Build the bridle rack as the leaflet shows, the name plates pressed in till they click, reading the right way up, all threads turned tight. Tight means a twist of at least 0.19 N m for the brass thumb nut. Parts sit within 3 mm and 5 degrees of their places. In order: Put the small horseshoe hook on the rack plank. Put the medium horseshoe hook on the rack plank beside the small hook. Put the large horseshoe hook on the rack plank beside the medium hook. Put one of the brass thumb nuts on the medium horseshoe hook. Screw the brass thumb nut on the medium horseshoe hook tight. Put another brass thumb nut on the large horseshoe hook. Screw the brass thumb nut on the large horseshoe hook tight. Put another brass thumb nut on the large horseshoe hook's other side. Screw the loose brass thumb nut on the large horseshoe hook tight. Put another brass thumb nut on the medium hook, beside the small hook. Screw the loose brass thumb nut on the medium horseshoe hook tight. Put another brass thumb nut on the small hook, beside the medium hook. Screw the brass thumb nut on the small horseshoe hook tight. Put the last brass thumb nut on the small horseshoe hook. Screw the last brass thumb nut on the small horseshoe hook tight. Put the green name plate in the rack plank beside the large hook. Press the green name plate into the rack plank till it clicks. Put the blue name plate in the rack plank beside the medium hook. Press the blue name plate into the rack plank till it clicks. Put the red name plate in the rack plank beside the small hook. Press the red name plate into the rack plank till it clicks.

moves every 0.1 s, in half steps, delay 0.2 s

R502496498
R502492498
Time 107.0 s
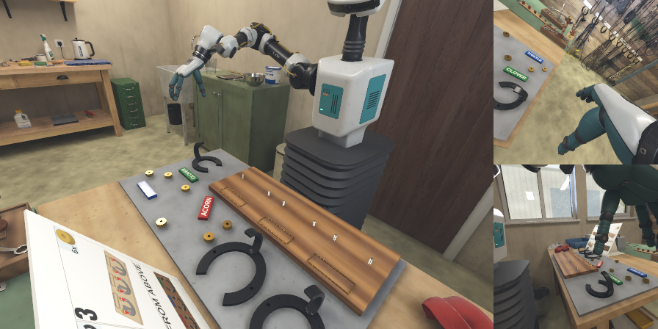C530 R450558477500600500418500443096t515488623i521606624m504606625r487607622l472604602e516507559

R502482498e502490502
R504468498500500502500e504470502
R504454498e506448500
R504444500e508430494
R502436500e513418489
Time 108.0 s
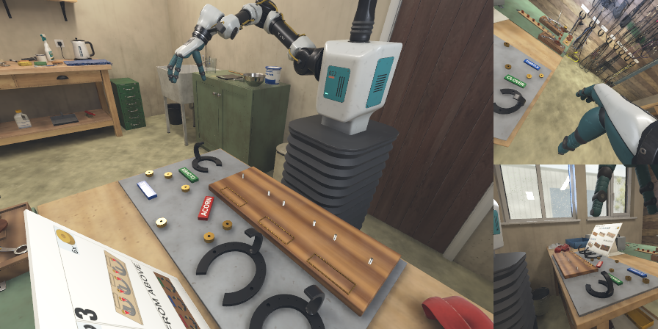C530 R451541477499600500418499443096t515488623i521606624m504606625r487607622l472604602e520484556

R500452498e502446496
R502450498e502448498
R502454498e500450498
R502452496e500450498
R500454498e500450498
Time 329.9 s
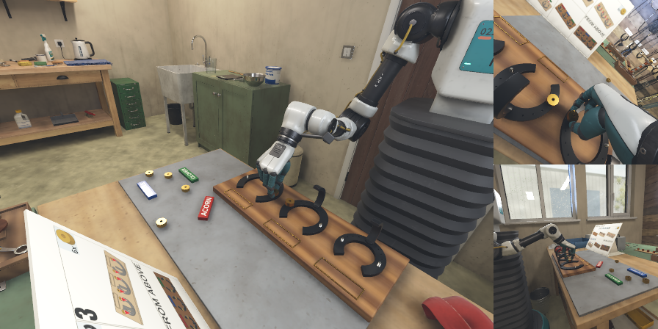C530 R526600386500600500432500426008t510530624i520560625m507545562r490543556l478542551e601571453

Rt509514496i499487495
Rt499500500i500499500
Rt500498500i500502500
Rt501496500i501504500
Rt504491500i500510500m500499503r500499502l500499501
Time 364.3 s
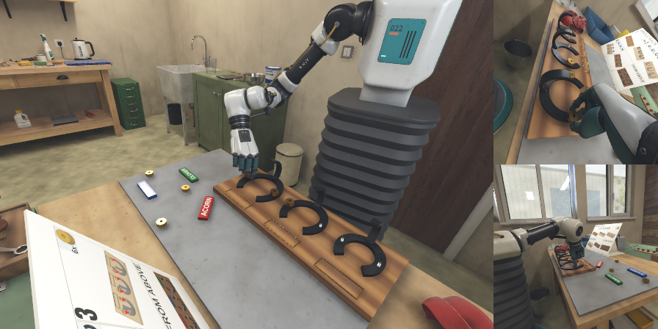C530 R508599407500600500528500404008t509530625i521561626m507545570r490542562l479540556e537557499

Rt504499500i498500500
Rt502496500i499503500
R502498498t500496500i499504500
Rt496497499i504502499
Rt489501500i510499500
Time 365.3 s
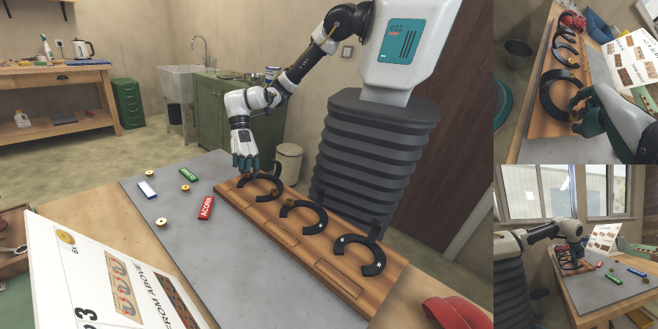C530 R508599407500600500528500404008t500530624i530561626m507545570r490542562l479540556e538557499

Rt509507500
Rt509506500i495493498
Rt509506499i495493498
Rt510506498i495493497
Rt511506498i494493497
Rt511506498i493493497
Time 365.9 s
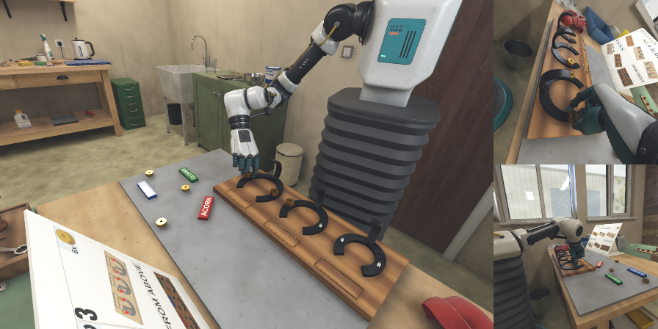C530 R508599407500600500528500404003t503533625i527558626m507545570r490542562l479540556e538557499

Rt512507498i493493497
Rt511509497i494491496
Rt510510497i497491497
Rt505500500i497500500
Rt503498500i499502500
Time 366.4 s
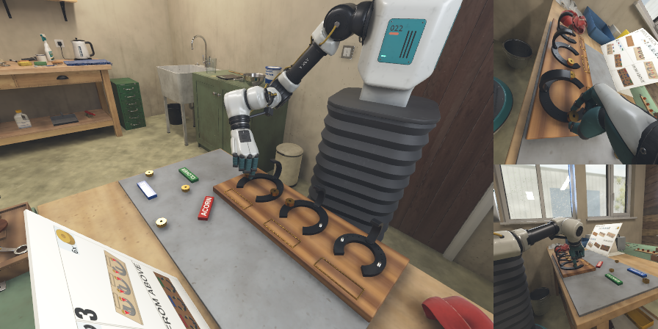C530 R508599407500600500528500404010t512528625i518562626m507545570r490542562l479540556e538557499

Rt502496500i499504500
Rt498497499i502503499
Rt491499500i507501500
Rt486503500i513497500
Rt485507500i514493500
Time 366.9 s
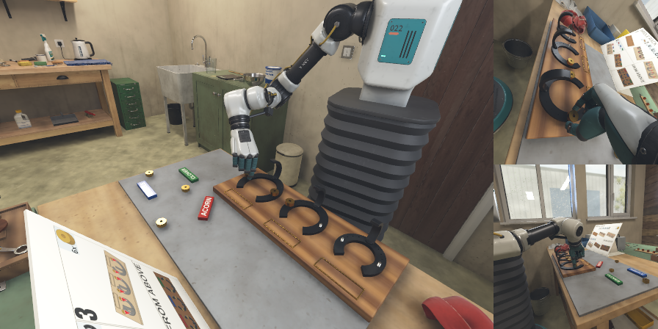C530 R507599407500600500528500404015t517525624i516566626m507545570r490542562l479540556e538557499

Rt491508500i508492500
Rt499509500i500491499
Rt507510499i495490498
Rt509510499i494490497
Rt509506499i495493497
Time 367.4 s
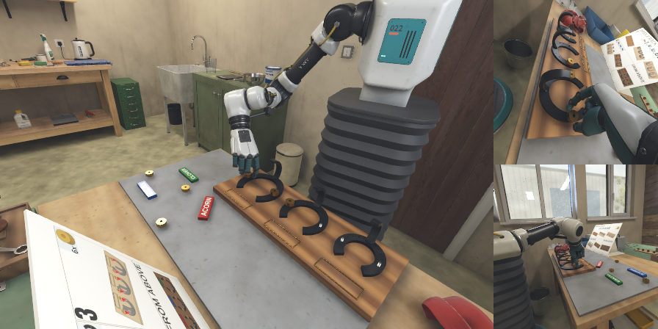C530 R508599407500600500528500404004t500532624i530558626m507545570r490542562l479540556e538557499

Ri495493497
Rt509505499i494494497
Rt510505498i494494497
Rt511506498i493493497
Rt512507498i494492497
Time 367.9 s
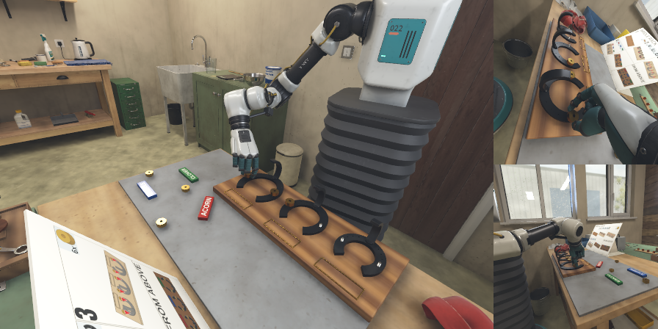C530 R508599407500600500528500404004t504532624i526559626m507545570r490542562l479540556e538557499

Rt511509498i494492497
Rt510510497
Rt508511497
Rt504499499i499501499
Rt502496500i499504500
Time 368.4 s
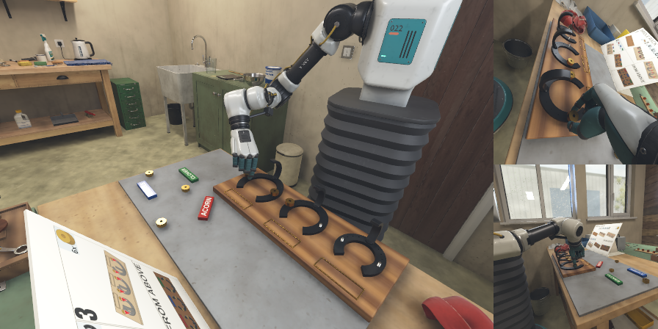C530 R508599407500600500528500404010t514528625i516562626m507545570r490542562l479540556e538557499

Rt500496500
R502498498t495498500i505502500
Rt488502500i511498500
Rt485506500i514494500
Rt488508500i511492500
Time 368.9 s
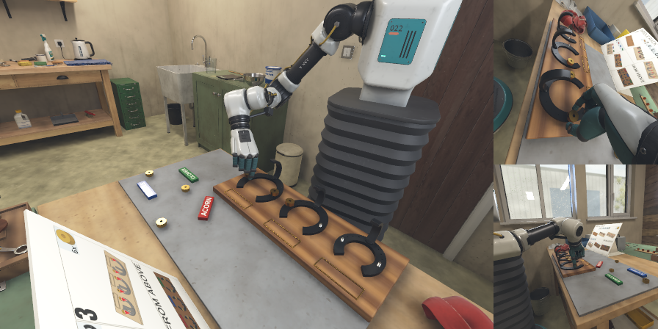C530 R508599407500600500528500404016t515525624i516566626m507545570r490542562l479540556e538557499

Rt496508499i504492499
Rt504509499i497491498
Rt508510499i494490497
Rt509506500i494492498
Ri495493498
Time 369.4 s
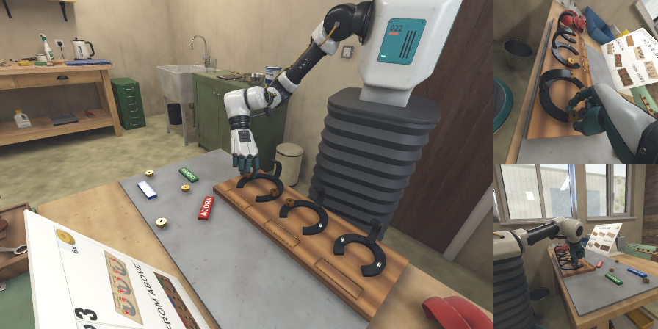C530 R507599407500600500528500404002t502534624i530557625m507545570r490542562l479540556e538557498

Rt509506499i495493497
Rt510506499i494494497
Rt511506498i493494497
Rt512506498i493493497
Rt512508497i494492496
Rt511509497i495491496
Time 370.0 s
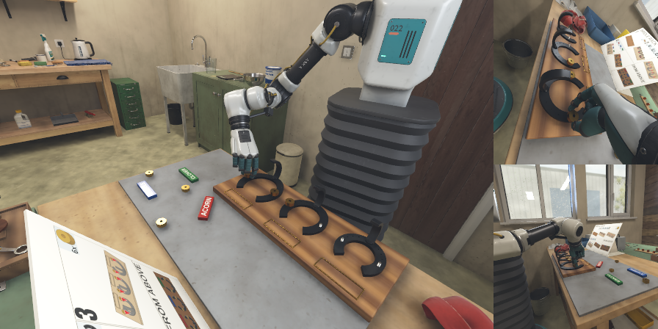C530 R508599407500600500528500404005t505532624i525559626m507545570r490542562l479540556e538557498

Ri497490497
Rt504500500i497500500
Rt503497500i499503500
Rt502496500i499504500
Rt498497500i503503500
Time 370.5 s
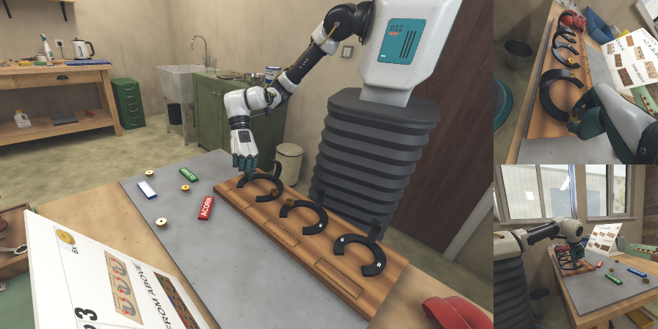C530 R507599407500600500528500404011t515528624i515563626m507545570r490542562l479540556e538557498

Rt490500500i509500500
Rt485505500i514496500
Rt485508500i513493500
Rt493508499i507492499
Rt501509499i499491498
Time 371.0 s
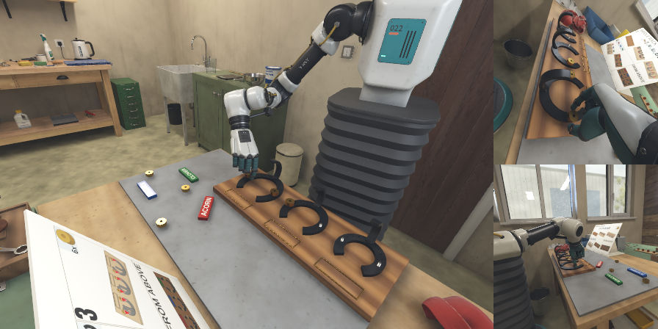C530 R508599407500600500528500404014t508526625i524565626m507545570r490542562l479540556e538557498

Rt507510499i494490497
Rt508509499i494490497
Rt509506500i495493498
Ri495493498
Rt510505499i494494497
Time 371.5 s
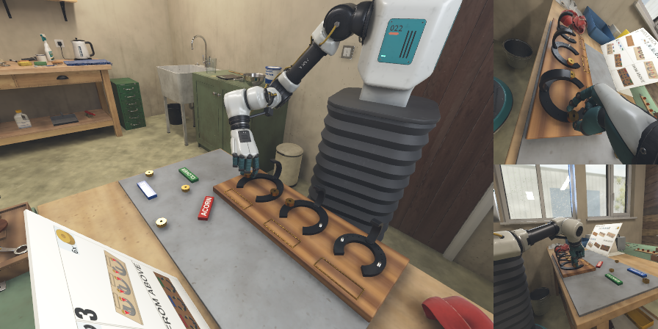C530 R508599407500600500528500404002t502534624i529557625m507545570r490542562l479540556e538557498

Rt511505498i494494497
Rt512506498i494493497
Rt512508498i494492497
Rt511509498i494492497
Rt510510497
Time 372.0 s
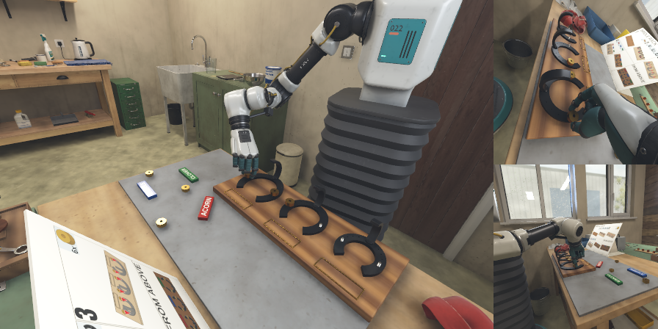C530 R508599407500600500528500404007t507530624i523560626m507545570r490542562l479540556e538557498

hold
Rt503499499i498502500
Rt502496500i499504500
Rt499496500i500504500
Rt493498500i506502500
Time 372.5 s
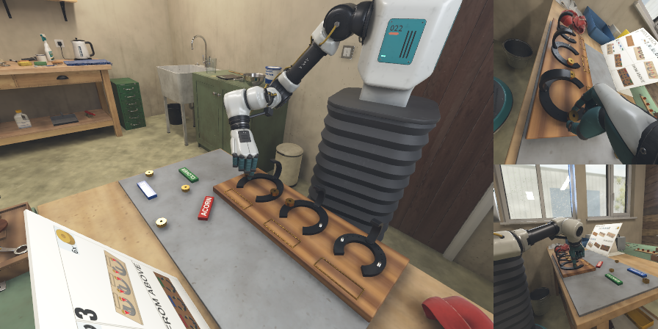C530 R507599407500600500528500404011t516528624i516563626m507545570r490542562l479540556e538557498

Rt487502500i512498500
Rt485507500i514494500
Rt490508499i510492499
Rt498509500i502492499
Rt505510499i496490498
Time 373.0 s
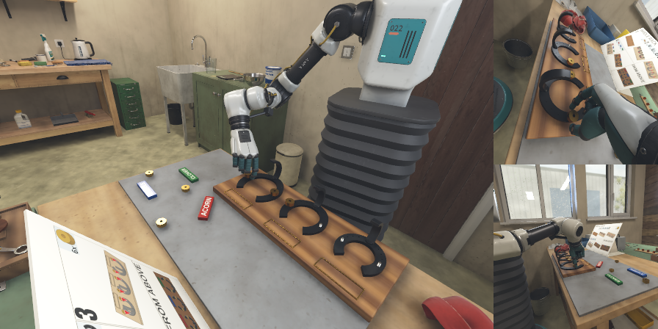C530 R508599407500600500528500404013t504527625i527564626m507545570r490542562l479540556e538557498

Rt508510499i493490497
Rt509506500i495492498
Ri495493498
Rt509505499i495493497
Rt510506498i494494497
